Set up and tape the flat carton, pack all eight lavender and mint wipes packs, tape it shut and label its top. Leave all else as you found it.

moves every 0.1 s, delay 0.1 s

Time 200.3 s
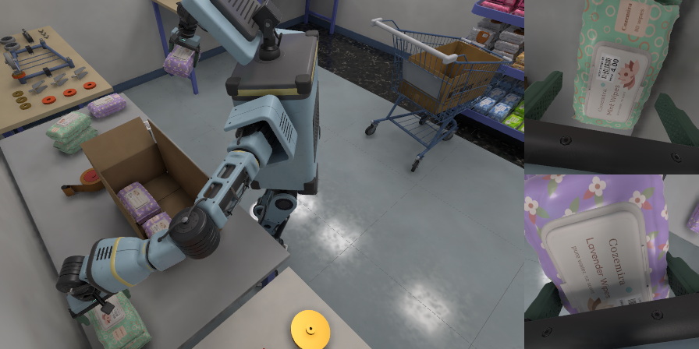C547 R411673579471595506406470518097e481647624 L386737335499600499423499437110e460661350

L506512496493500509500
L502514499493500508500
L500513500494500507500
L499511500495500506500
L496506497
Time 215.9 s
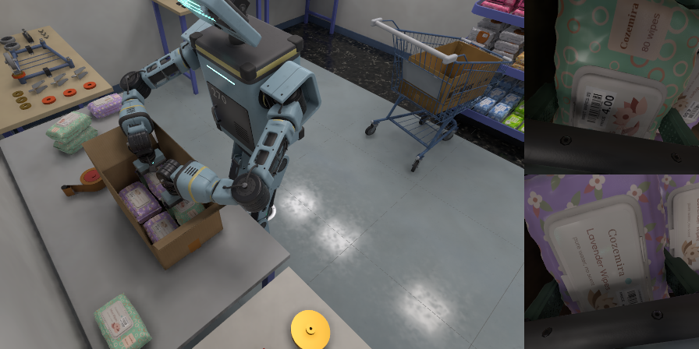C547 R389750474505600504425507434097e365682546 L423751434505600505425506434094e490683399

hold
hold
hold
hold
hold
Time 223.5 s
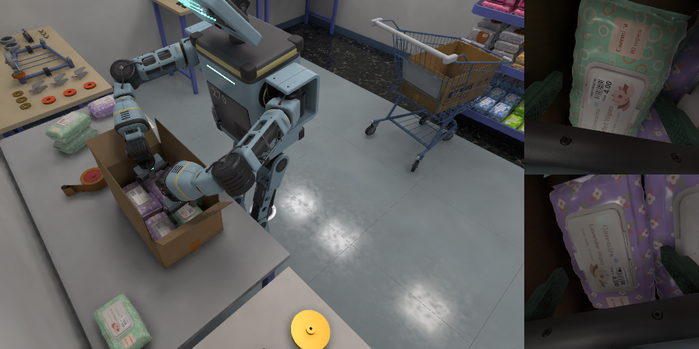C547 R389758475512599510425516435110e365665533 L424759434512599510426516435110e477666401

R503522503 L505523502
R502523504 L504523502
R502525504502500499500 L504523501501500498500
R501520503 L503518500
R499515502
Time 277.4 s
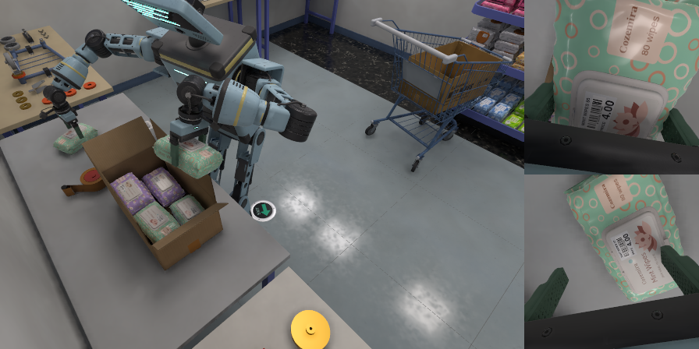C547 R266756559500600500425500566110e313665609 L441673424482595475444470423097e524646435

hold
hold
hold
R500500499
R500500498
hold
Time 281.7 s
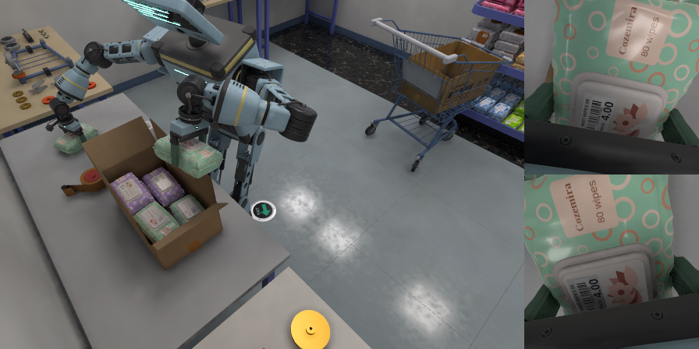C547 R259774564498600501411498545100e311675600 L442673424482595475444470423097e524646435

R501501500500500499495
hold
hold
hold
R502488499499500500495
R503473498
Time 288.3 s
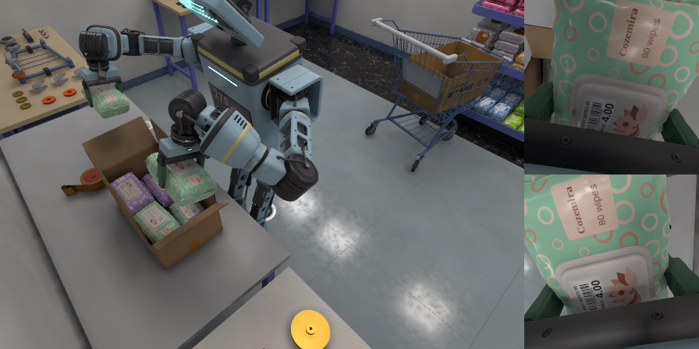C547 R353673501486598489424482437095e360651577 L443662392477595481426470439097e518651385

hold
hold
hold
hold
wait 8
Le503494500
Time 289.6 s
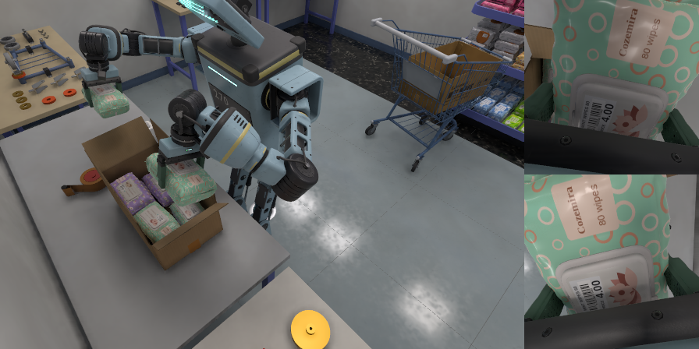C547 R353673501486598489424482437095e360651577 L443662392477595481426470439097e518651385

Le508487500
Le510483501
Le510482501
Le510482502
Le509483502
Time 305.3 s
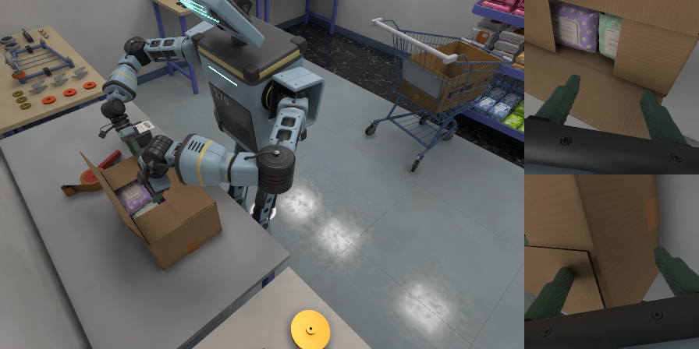C547 R369735492536582456447557563096e363665588 L403691411458590513552536423072e498643389

L451498474496500502500e461502515
L456509467499500501495e463509515
L463517469
L479528482500500501495
L499537498
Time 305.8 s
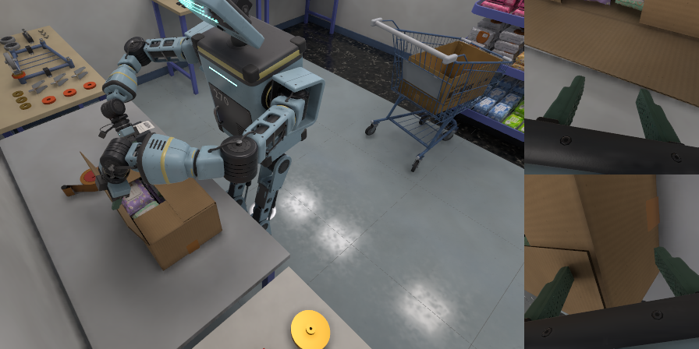C547 R369735492536582456447557563096e363665588 L379695398456589509551533421057e480648397

R498503501501501501500 L519529512499499500495
L531513523e529498486
L536507529500500500495e532494486
L537511530501500500500e530498488
L534520529501500500495
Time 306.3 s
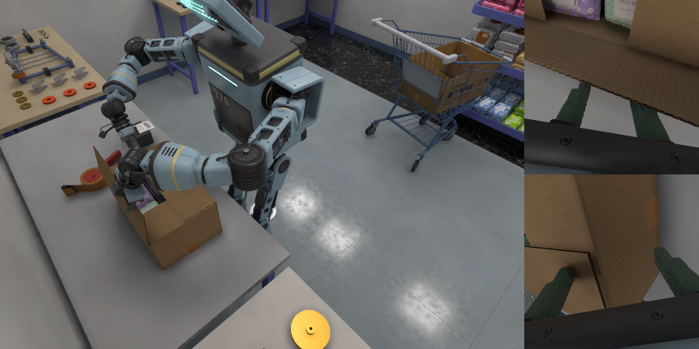C547 R369735492537582456447557563096e363665588 L392703408455589507552532421047e493649390

L531528526
L528536523502500498495
L523540519
L516541514501500499495
R498498502501501501505 L510537508501500499500e501515500
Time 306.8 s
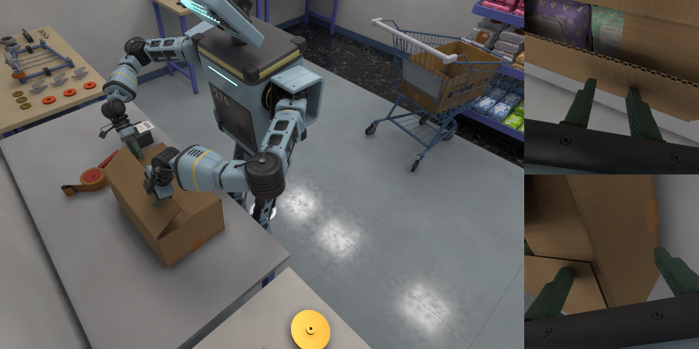C547 R369736492536582456447557563096e363665588 L406719419455589507552532421032e501656388

R500479504501500501500 L505525507502500499495
R502456508500498501506 L502509504
R497441512498494504500 L498486501501500499495
R490437513497492505500e504477517 L493467496
R489448507498499498503e503481509 L487457491501500499495
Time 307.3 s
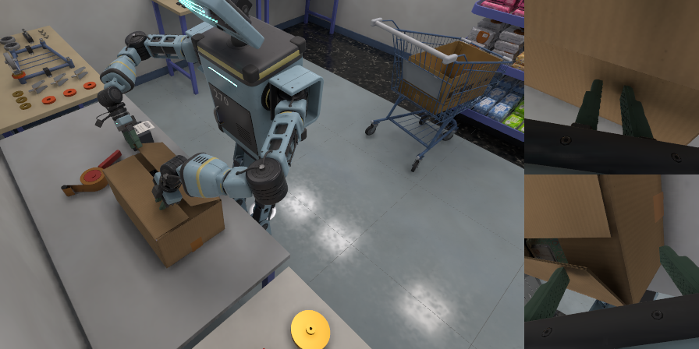C547 R367712496535583456440556557107e364657595 L407719420455589507551532421022e501654388

R491466498501509489500 L484455488
R494482490504518482500 L488446491
R496492486506524478500 L498443492499497501521e503472501
R496494485506525476500 L512457485495488503500
R496494485507525476500 L524479476491478505540
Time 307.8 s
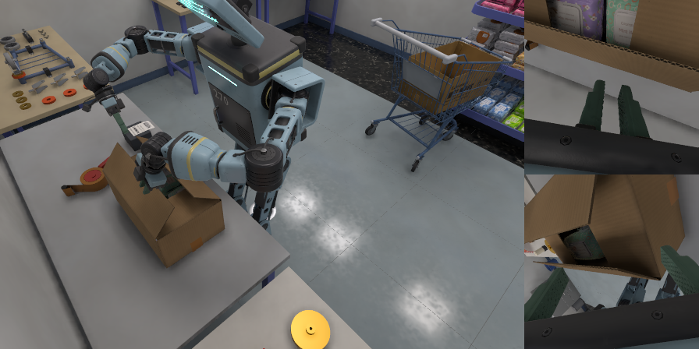C547 R364702492545573448483564575110e364655593 L404692414454589501557531424033e503641388

R497494484508524475500 L531496469488472507527
R496493484508523474500 L534501465486469509500
R495494485509521473500e497501490 L535502465486469512500
R495494485509520473500e497500489 L535501465487470514500
R496494485510519472500e497502489 L536501465487471516500
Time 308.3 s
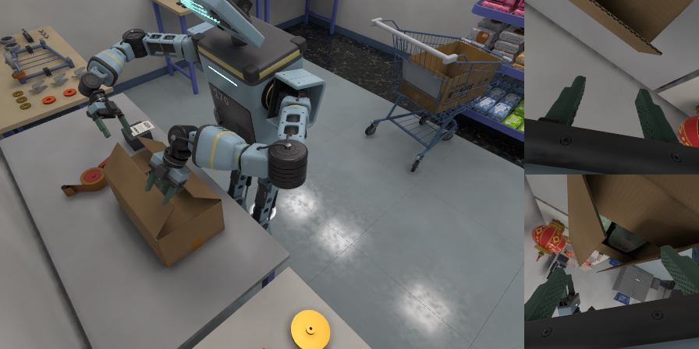C547 R362698484553559439539546579110e362656588 L421691397450576458583530454060e518642386

R496494485511519471500 L534500468487473516500
R495495485511518471500e498511490 L521500481492484510500
R495493486509516474500e499516492 L506499494497495504500
R497497492506510484500e500513496
R499499497502503494500e500505498
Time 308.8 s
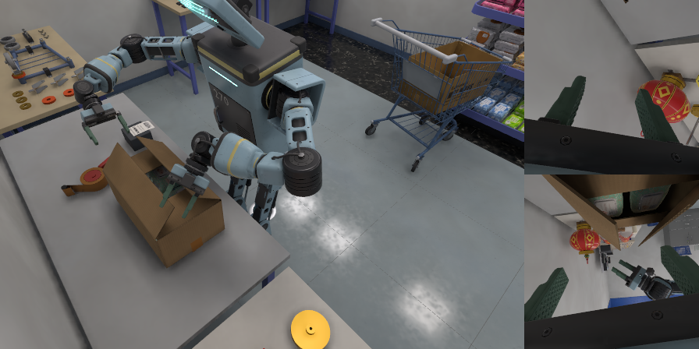C547 R359695476558543431576502565110e361661583 L432691387454558433588541475060e523646385

hold
hold
hold
hold
R499501500
R499502500 L500501501
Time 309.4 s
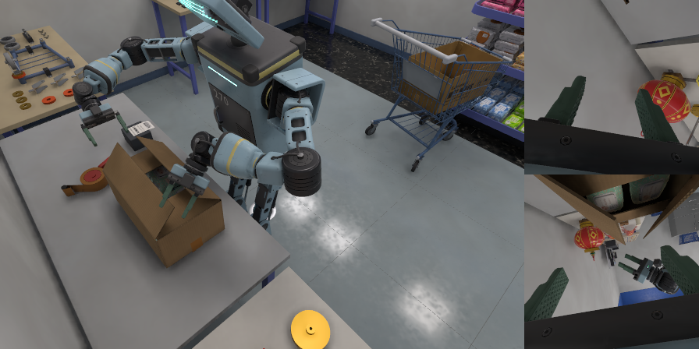C547 R359695476558542430577500564110e361662583 L432691387454558433588541475060e523646385

hold
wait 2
B500499500
B500497499
L500500500 B500493497
B500490496
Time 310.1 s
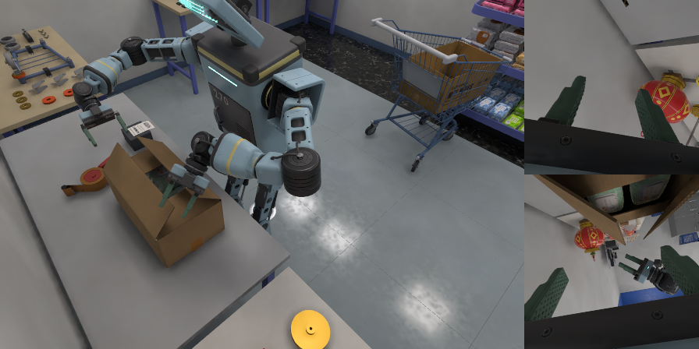C547 R358695477558543430577500564110e361662584 L431691388453558433588541475060e521646386

B500487495
B500484493
B500480492
B500478491
R499500501 B499475490
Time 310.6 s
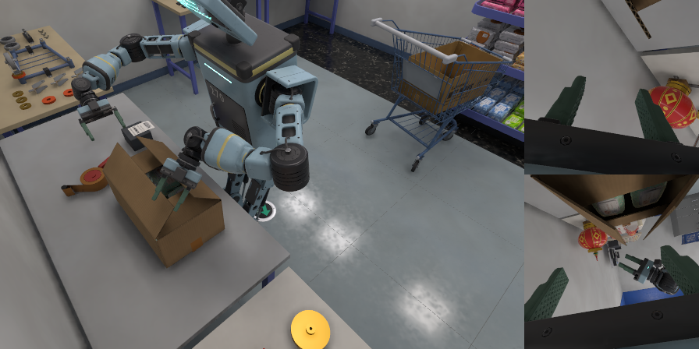C547 R352695486556543429579500562110e356662595 L423691395452558434587541473060e512646392

B499473488
B500470487
B500468487
B499467487
B499465486
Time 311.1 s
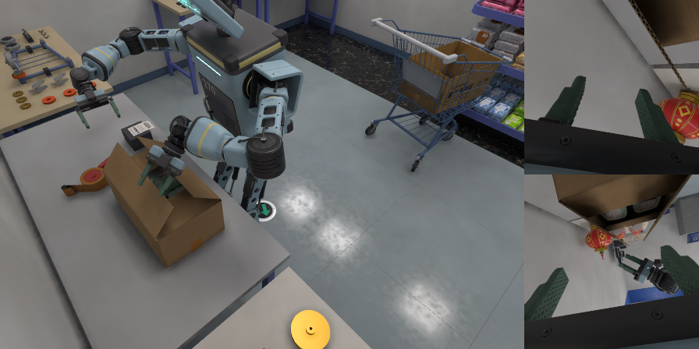C547 R341695505553542426581500558110e350662614 L407691411449558437586541469060e495646404

B499463485
B500462484
B500462484
B499462484
B499462484
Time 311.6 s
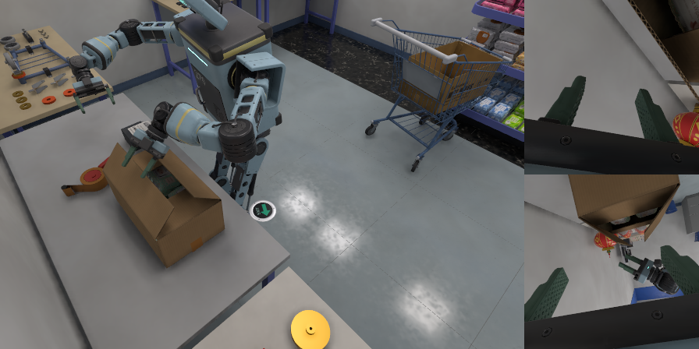C547 R327695530548542423585500553110e343662638 L388691432445558440584541464060e476646420

B499462484
B499462484
B499462485
B500464485
B500466485
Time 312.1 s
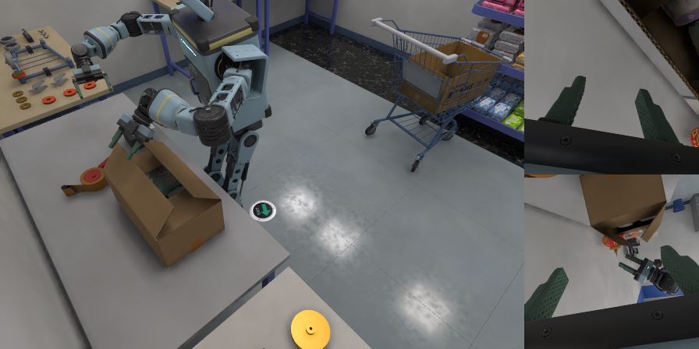C547 R315695559543542420588500547110e338662663 L369691457442558444581541458060e457646437

B500467486
B499468487
B499471488
B500473489
B500476490
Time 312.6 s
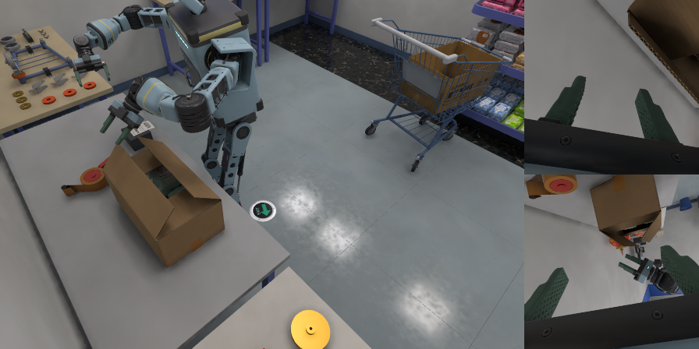C547 R307695579539542418590500543110e335662683 L356691475439558446579541455060e443646452

B500479491
B500482492
B500484494
B500487495
B500491496
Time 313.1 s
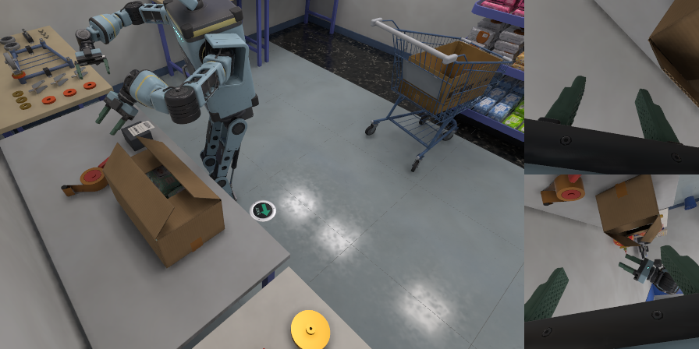C547 R302695592537542417591500541110e333662695 L349691487437558448578541452060e435646460

B500494498
hold
hold
hold
L488523510503500493500
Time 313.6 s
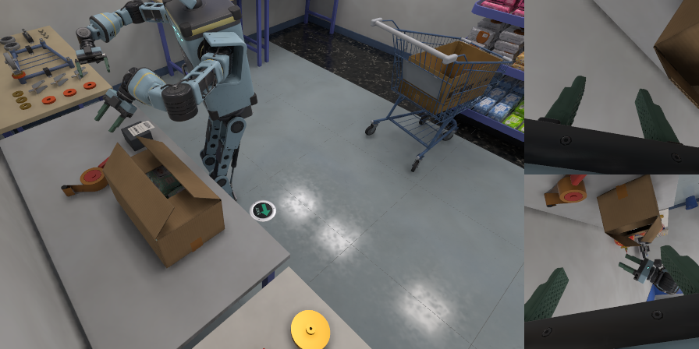C547 R302695594537542417592500540110e333662696 L347691489437558448577541452060e434646462

L477546522505500486500
L472555527506500484500e449514521
L472552527507500484500e453514524
L474552526507500484500e456518527
L475552526507500484500e459522530
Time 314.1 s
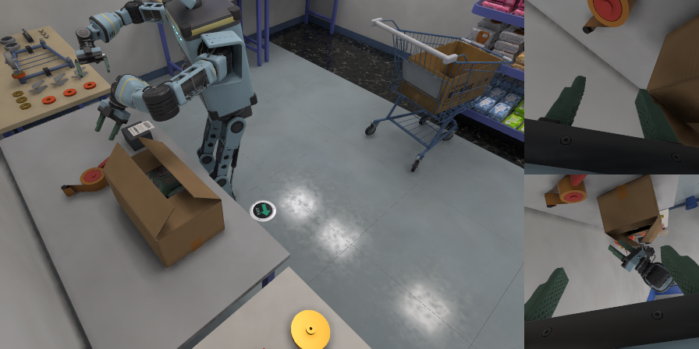C547 R301695594537542417592500540110e333662696 L334715500455577455586524456060e409654473

L474552526507501484500e462524532
L473551527508501485500e464526536
L475550526508501485500e468528539
L477545524507501487500e471527542
L485530515504500492500
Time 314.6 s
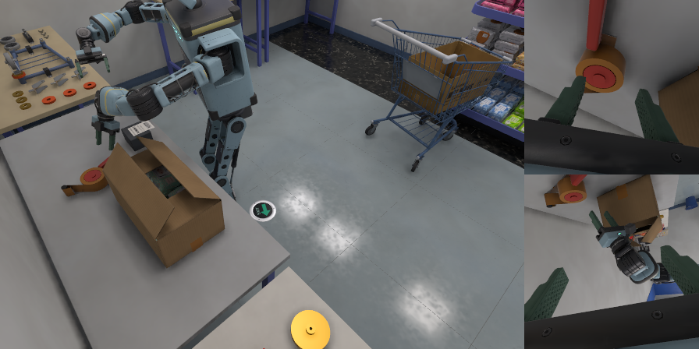C547 R301695594537542417592500540110e333662696 L321744515481592467590504457060e390669494

L494511505502500497500
hold
hold
hold
hold
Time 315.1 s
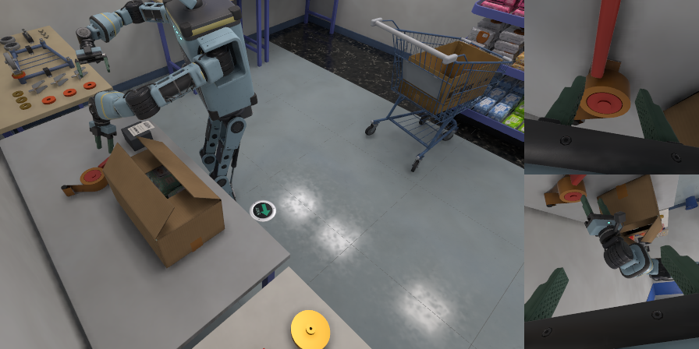C547 R302695594537542417592500540110e333662696 L318749517485594470590500457060e389671497

L490519499499500500500
L481539496499500500491
L483548493
L487545489499500501485
L492537489
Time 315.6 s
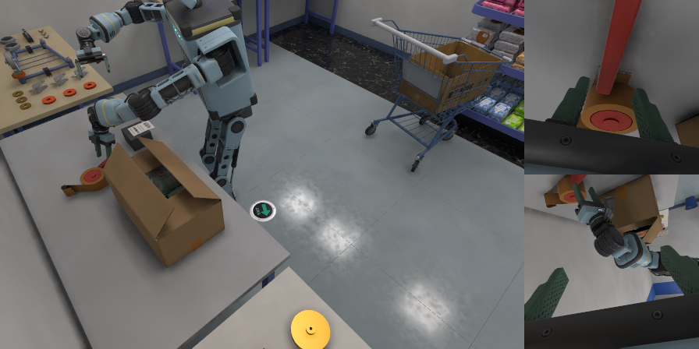C547 R301695594537542417592500540110e333662696 L311767514486594469590499457044e386683510

L495527492
L496514496
L499505499
hold
L500500499500500500460
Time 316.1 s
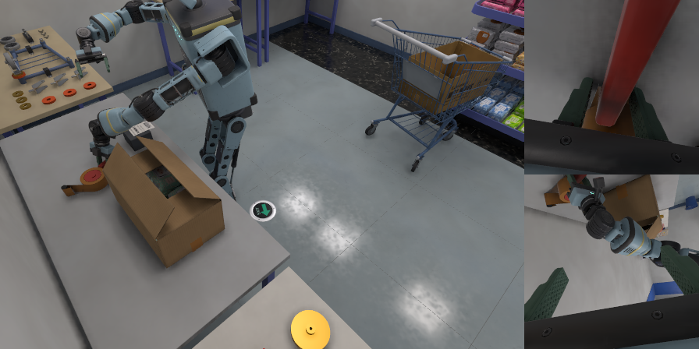C547 R301695594537542417592500540110e333662696 L310774512485594468590500457044e385688517

L500500500500500500460
L500500500500500500460
L500500500500500500472
hold
hold
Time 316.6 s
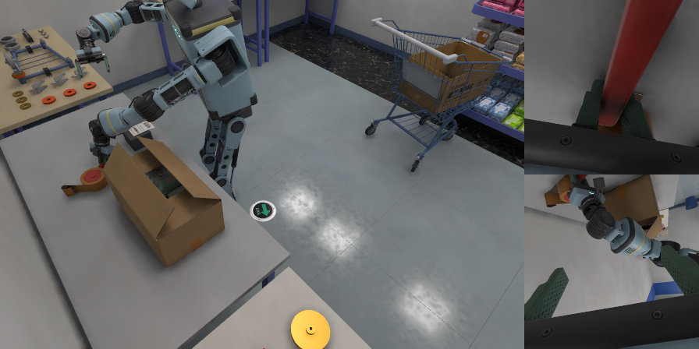C547 R301695594537542417592500540110e333662696 L310774512485594468590500457022e385688517

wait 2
L500487500e499489488
L500472499e499479478
L499454498
L500445500499501500500
L501445498497506500500
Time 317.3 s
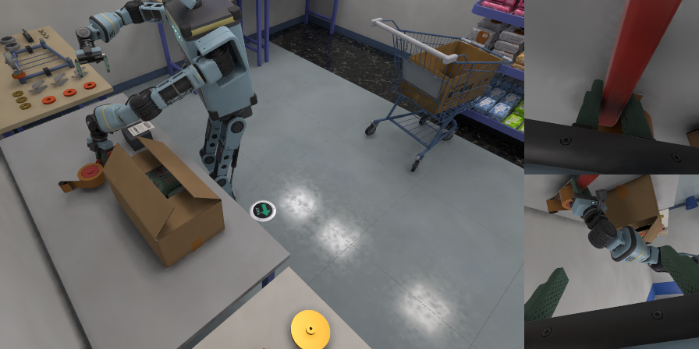C547 R301695594537542417592500540110e333662696 L310758512485594469590500456022e386677505

L502449496496512501500e507468473
L504457494494520502500e511469471
L506464491491527503500e515472469
L507470491490529504500e518476471
L506469491489529504500e519477474
